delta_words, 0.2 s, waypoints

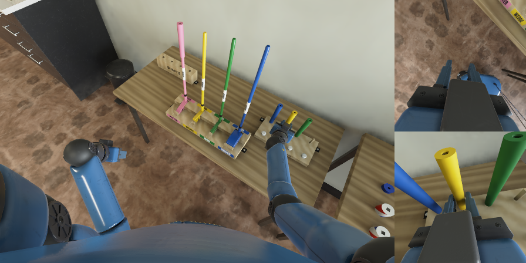R 445 812 536, 54 42 73, 80 0 -60, 26. L -308 684 317, 5 91 41, 99 0 -11, 40. Base. Camera 872, 0 85 52, 100 0 0

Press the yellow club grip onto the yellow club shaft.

R up 1 tipaway 0 close 26 L right 0
